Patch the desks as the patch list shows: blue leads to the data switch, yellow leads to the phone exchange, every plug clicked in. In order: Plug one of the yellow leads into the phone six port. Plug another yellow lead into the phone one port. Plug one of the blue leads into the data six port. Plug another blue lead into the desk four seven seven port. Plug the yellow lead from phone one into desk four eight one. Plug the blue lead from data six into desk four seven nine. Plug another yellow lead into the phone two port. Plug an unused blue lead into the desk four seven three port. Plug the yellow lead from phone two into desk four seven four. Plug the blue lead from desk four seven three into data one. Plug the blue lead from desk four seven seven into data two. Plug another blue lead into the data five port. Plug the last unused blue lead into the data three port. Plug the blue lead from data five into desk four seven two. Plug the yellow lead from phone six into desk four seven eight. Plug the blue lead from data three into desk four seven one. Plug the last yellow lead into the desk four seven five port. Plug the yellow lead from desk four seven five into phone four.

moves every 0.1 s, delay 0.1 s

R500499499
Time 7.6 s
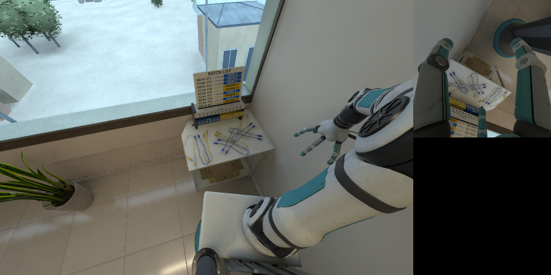C554 R629635336500600500400500510158t500410647i585472647m553573647r447573647l415472647e564531270

Rt500504500i496501500m498497500r502497500l504501500
R500498499t500507500i493502500m496494500r504494500l507502500
Rt500510500i491503500m494492500r506492500l509503500
Rt500510500i491503500m494492500r506492500l509503500
Rt500508500i491503500m494492500r506492500l509503500
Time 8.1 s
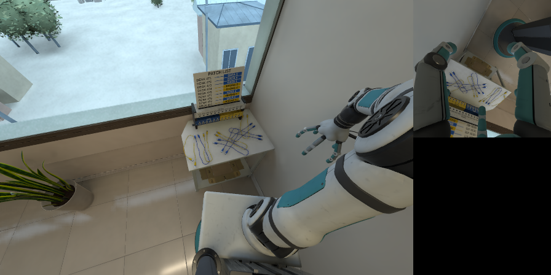C554 R629635336500600500400500510145t500420647i577475647m547565647r453565647l423475647e564531270

Rt500506500i490503500m494492500r506492500l510503500
Rt500505500i490504500m494491500r506491500l510504500
Rt500506500i490504500m494491500r506491500l510504500
R500499499t500507500i490503500m494491500r506491500l510503500
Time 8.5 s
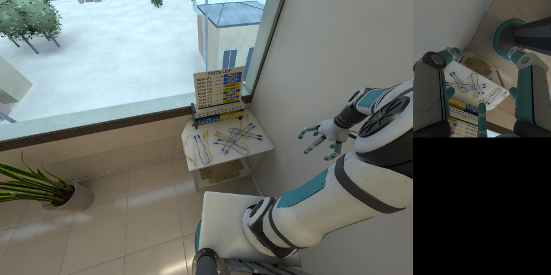C554 R629635336500600500400500510119t500429647i563480647m539553647r461553647l437480647e564531270

R500499498t500507500i489503500m493491500r507491500l511503500
Rt500508500i489503500m493491500r507491500l511503500
Rt500508500i489504500m493491500r507491500l511504500
Rt500509500i489504500m493491500r507491500l511504500
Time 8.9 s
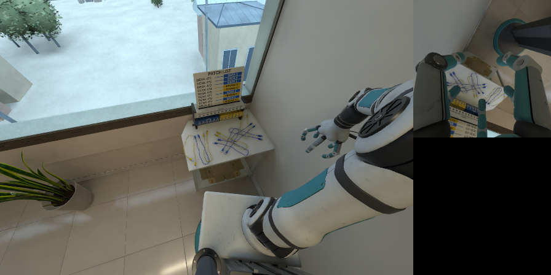C554 R629635336500600500400500510098t500438647i552483647m532544647r468544647l448483647e564531270

Rt500508500i489504500m493491500r507491500l511504500
Rt500509500i489503500m493491500r507491500l511503500
Rt500510500i489503500m493490500r507490500l511503500 B502498503
Rt500511500i489504500m493490500r507490500l511504500 B509492511
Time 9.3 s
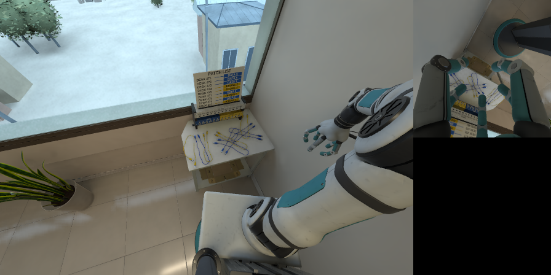C554 R629634336500600500400500510069t500451647i537488647m523532647r477532647l463488647e564531270

Rt500511499i489504499m493490499r507490499l511504499 B519484523
Rt500511499i494502499m496495499r504495499l506502499 B528476534
R504501504t500511500i495502500m497496500r503496500l505502500 B536470544
Rt500511500i497501500m499498500r501498500l503501500 B542466551
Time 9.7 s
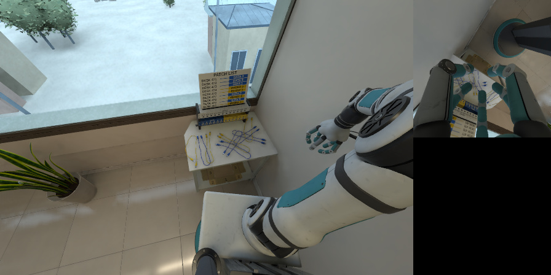C554 R630634337500600500400500510047t500463646i528491646m517524647r483524647l472491646e563531269

Rt500502499i495501498m497496498r503496498l505501498 B547462557
Rt500508496i485505493m491488493r509488493l515505493 B550460561
Rt500503500i500500501m500500501r500500501l500500501 B552459563
Rt500502500i499500500m499499500r501499500l501500500 B551460562
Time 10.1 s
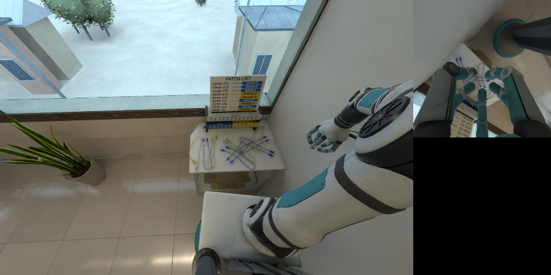C554 R629634336500600500400500510028t500472644i519494643m511516643r489516643l482494643e561531268

Rt500507498i493502497m496494497r504494497l507502497 B548462558
Rt500500501i504499501m503504501r497504501l495499501 B543466553
B537470545
B529476536
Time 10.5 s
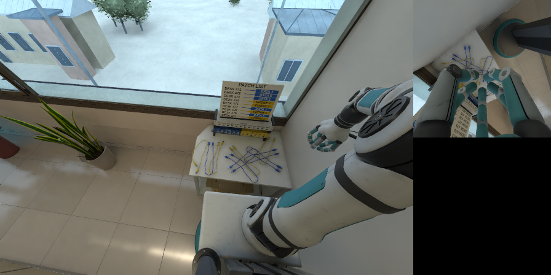C554 R629635336500600500400500510032t500474646i522493645m514519645r487519645l478493645e563531269

B520483526
Ri502499501m501501501r499501501l499499501 B511490515
hold
hold
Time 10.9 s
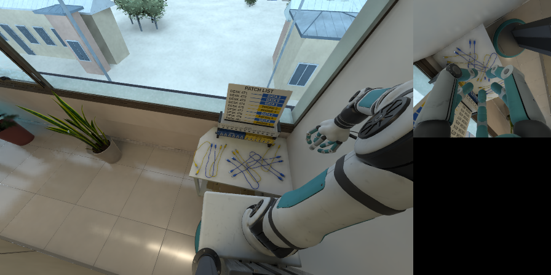C554 R629635335500600500400500510038t500473646i525492646m516522646r484522646l474492646e562531269

hold
hold
hold
hold
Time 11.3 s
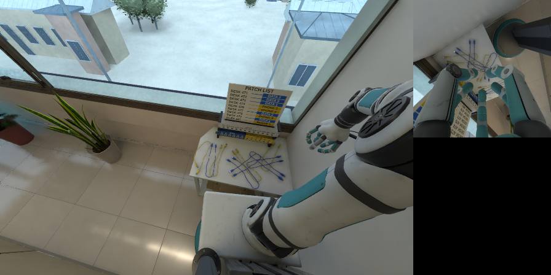C554 R629634336500600500400500510038t500473646i525492647m516522647r484522647l474492647e564531270

hold
hold
hold
R500501499
R500504499e500504500
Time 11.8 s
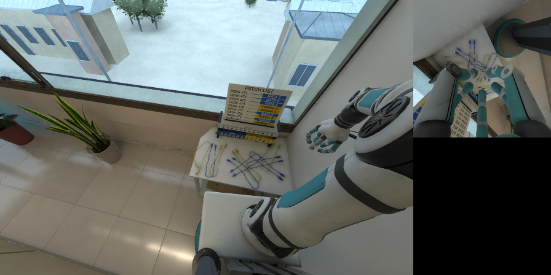C554 R629635336500600500400500510038t500473646i525492647m516522647r484522647l474492647e564531270

R500507499e500509500
R500510499e499512500
R500513499e500514500
R500517499e500517500
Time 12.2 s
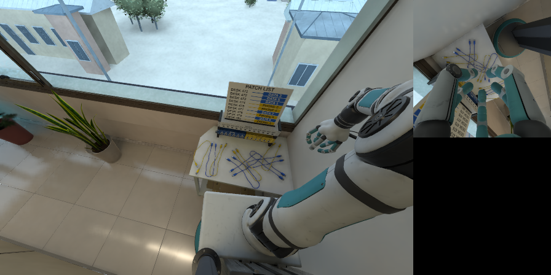C554 R629635336500600500400500510038t500473646i525492647m516522647r484522647l474492647e564530270

R500520499e500520500
R500522499e500521500
R500524499e501521501
R500523499e501521501
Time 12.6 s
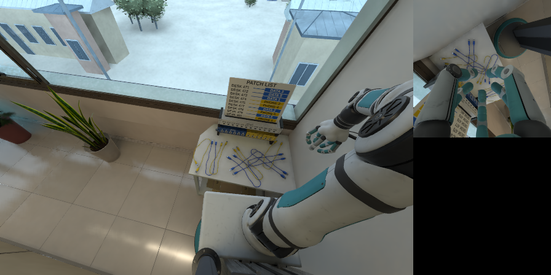C554 R629636336500600500400500510038t500473646i525492647m516522647r484522647l474492647e564531271

R500522499e500521500
R500520499e500521500
R499519499e500521500
R499519500e500521500
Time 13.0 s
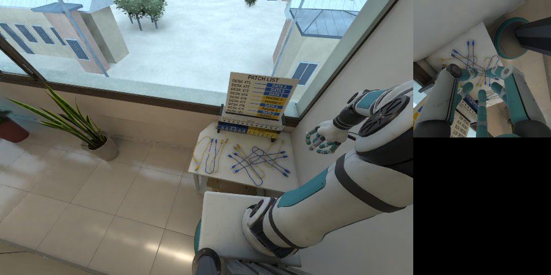C554 R629636336500600500400500510038t500473646i525492647m516522647r484522647l474492647e564531271

R500520500e500521500
R500521499e500521500
R500521499e500521500
R500520499e500521500
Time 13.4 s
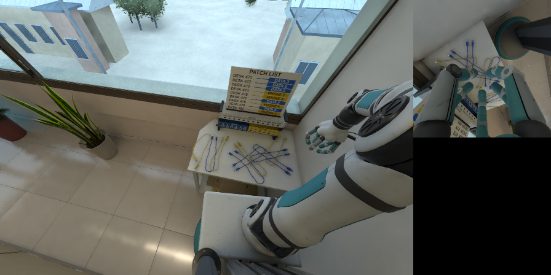C554 R629636336500600500400500510038t500473646i525492647m516522647r484522647l474492647e564531271

R500521499e500521500
R500520499e500521500
R500519499e500521500
R500520499e500521500
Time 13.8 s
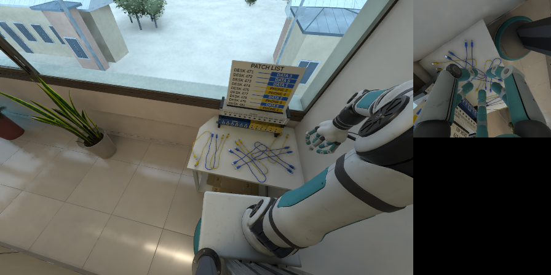C554 R629636336500600500400500510038t500473646i525492647m516522647r484522647l474492647e564530271

R500521499e500521500
R500520499e500521500
R500519499e500521500
R500521499e500521500
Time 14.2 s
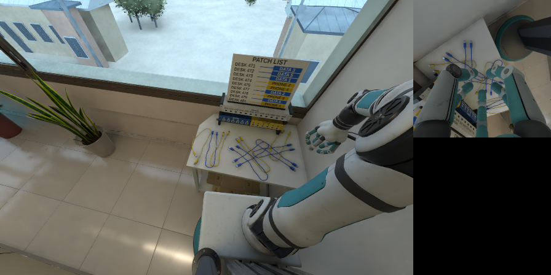C554 R629636336500600500400500510038t500473646i525492647m516522647r484522647l474492647e564531271

R500521499e500521500
R500520499e500521500
R500519500e500521500
R500520500e500521500
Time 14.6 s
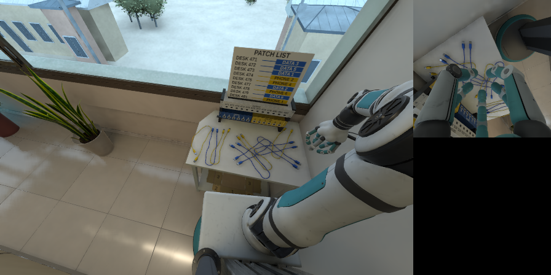C554 R629636336500600500400500510038t500473646i525492647m516522647r484522647l474492647e564530271

R500520499e500521500
R500521499e500521500
R500521499e500521500
R499520499e500521500
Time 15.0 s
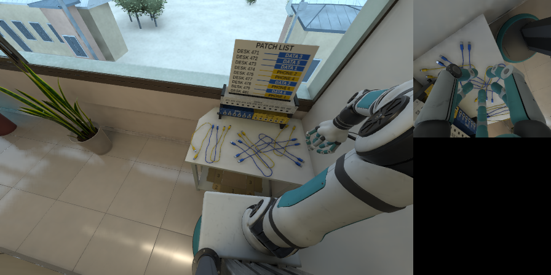C554 R629636336500600500400500510038t500473646i525492647m516522647r484522647l474492647e564530271

R499519499e499521500
R500521499e500521500
R500521499e500521500
R500520500e500521500
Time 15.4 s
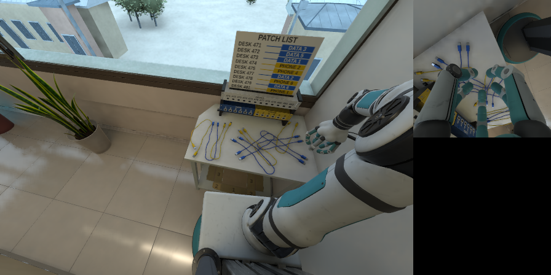C554 R629636336500600500400500510038t500473646i525492647m516522647r484522647l474492647e564531271

R500519500e500521500
R500521499e500521500
R500521499e500521500
R500520499e500521500
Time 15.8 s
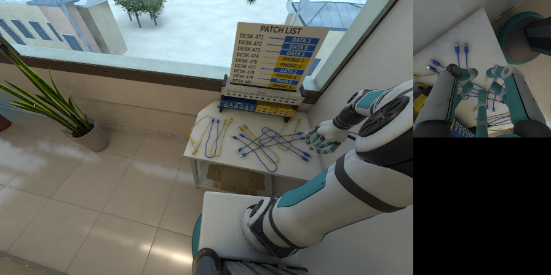C554 R629636336500600500400500510038t500473646i525492647m516522647r484522647l474492647e564530271

R500519499e500521500
R500519499e500521500
R500517500e499521499
R500514500e498520498
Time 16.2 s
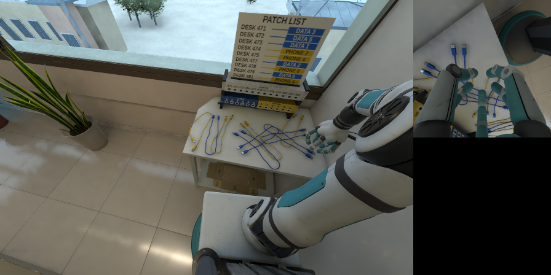C554 R629636336500600500400500510038t500473646i525492647m516522647r484522647l474492647e564530271

R500511499e499515499
R500508499e500509500
R500505499e500505500
hold
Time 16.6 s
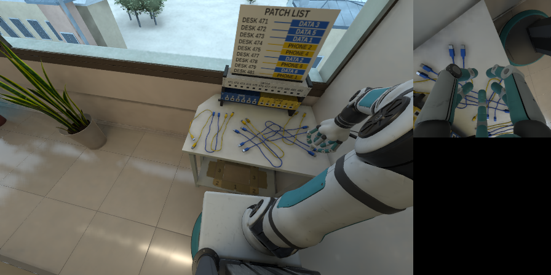C554 R629634336500600500400500510038t500473646i525492647m516522647r484522647l474492647e564531270

hold
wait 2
R500501500
R500506500e500506500
R500515499e500515500
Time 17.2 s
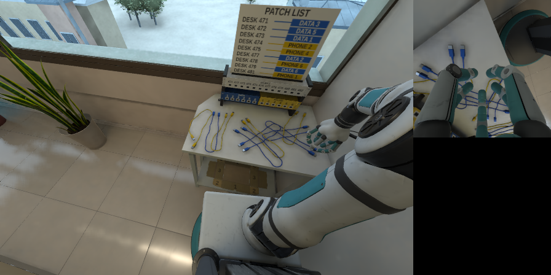C554 R629634336500600500400500510038t500473646i525492647m516522647r484522647l474492647e564531270

R500522499e500521500
R500525499e501522501
R500524500e501521501
R500520500e500520500
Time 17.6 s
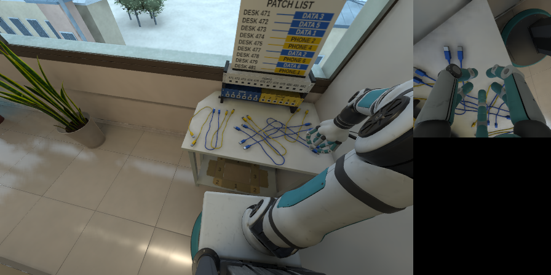C554 R629635336500600500400500510038t500473646i525492647m516522647r484522647l474492647e564531270

R500512499e498518498
hold
hold
R500499500
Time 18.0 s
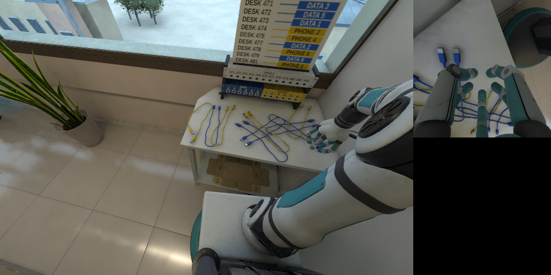C554 R629634336500600500400500510038t500473646i525492647m516522647r484522647l474492647e563531270

hold
hold
R498495502501499499500
R496492507501498498500
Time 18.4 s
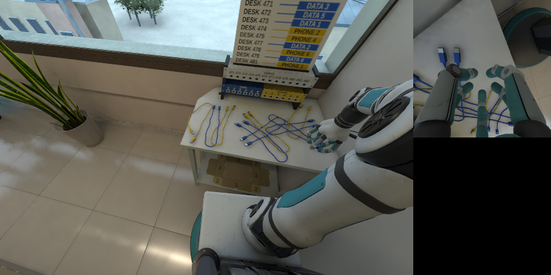C554 R629634336500600500400500510038t500473646i525492647m516522647r484522647l474492647e564531270

R492494517497495495500
R487499528493492491500
R482504537490490487500
R481508540489489484500
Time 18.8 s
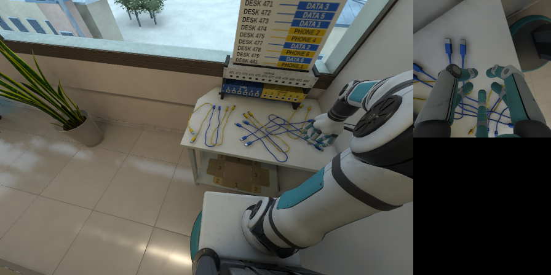C554 R625632345510599494401510500038t500473646i525492647m516522647r484522647l474491647e563532275

R482511539490490484500
R485512534492492486500
R490512522495495491500
R496510511497497495500
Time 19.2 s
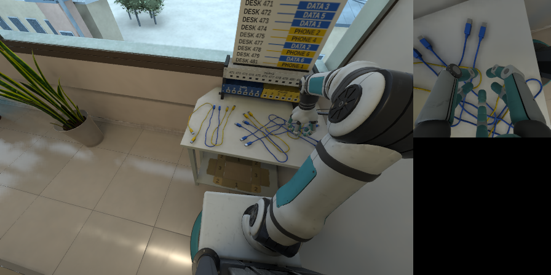C554 R619636359531594484405529485038t500473646i525492647m516522647r484522647l474491647e563534285

R499506503
R500502501
R500500499500500500500
hold
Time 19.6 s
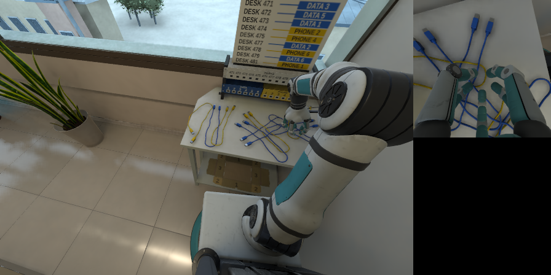C554 R618639363536591482407533482038t500473646i525492647m516522647r484522647l474491647e563536289

R500500499
hold
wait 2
R502508499
R504516499
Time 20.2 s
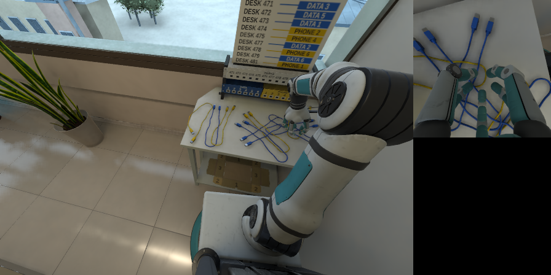C554 R618640363536591482407533482038t500473646i525492647m516522647r484522647l474491647e563536289

R504518500
R503514500
R502510499
R501506499
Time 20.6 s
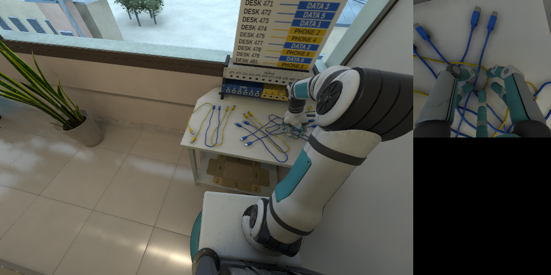C554 R620646363536591481407533482038t500473646i525492647m516522647r484522647l474491647e565538293

hold
R500502497
R501502491
R501502484r498502502
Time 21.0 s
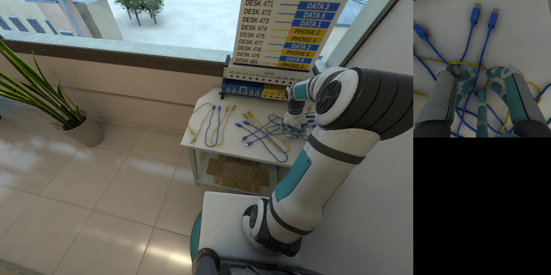C554 R620648363536592482407533482036t500473646i525492647m516522647r485520645l475491647e565538293

R501501478r499504502l500501500
R501501475r499506502
R501501472r500507503l500501500
R501501470r500508503
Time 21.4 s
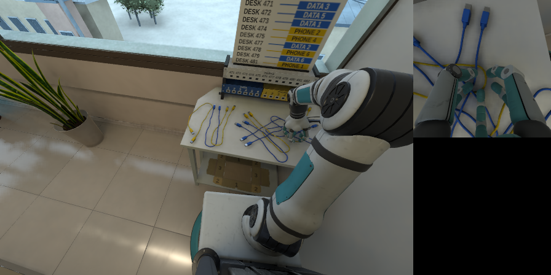C554 R620648356536592482407533482036t500473646i525492647m516522647r483518645l474491647e564536288

R501502469r500508503
R501502469r501509503
R501502470r501510503
R501502472
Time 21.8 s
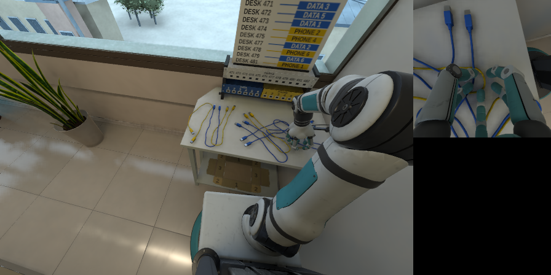C554 R620648343536592483407533482036t500473646i525492647m516522647r483518646l474492647e561532278

R501502475r500511503
R500502480r500511503
R500501487l500499500
R500498493r500511503
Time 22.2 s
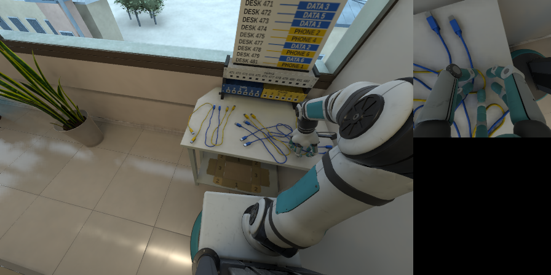C554 R620648335536592483407533482037t500473646i525492647m516522647r484520646l474492647e559531273

R499492497
R497484499
R496474501r500501501
R496469502r500494499
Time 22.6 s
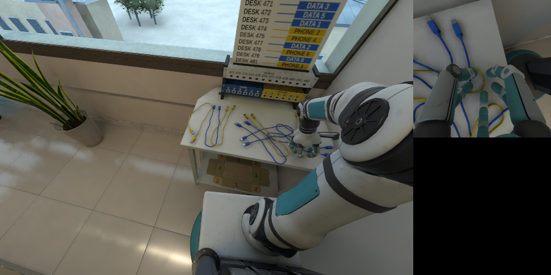C554 R620644334536592482407533482042t500473646i525492647m516522647r484529649l474491647e558530270

R497479501r500493498
R499493500r500494498
hold
hold
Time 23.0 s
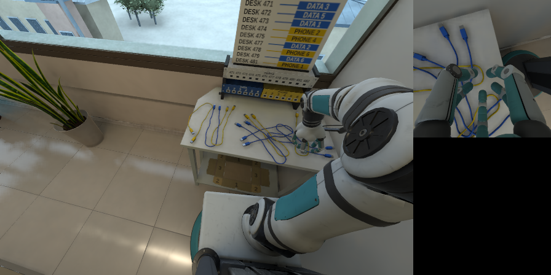C554 R618636334536591482407533482039t500473646i525492647m516522647r484523647l474491647e555529267

hold
hold
hold
hold
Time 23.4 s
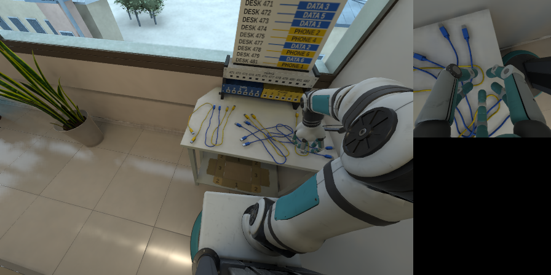C554 R619636334536591482407533482038t500473646i525492647m516522647r484522647l474491647e555529267

hold
hold
hold
R500499500
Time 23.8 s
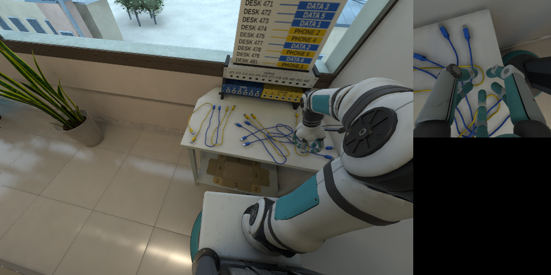C554 R619636334536591482407533482038t500473646i525492647m516522647r484522647l474491647e555529267

R502496506501500500500
R504493513503502499500
R506489525508509499500
R509486536514517500500
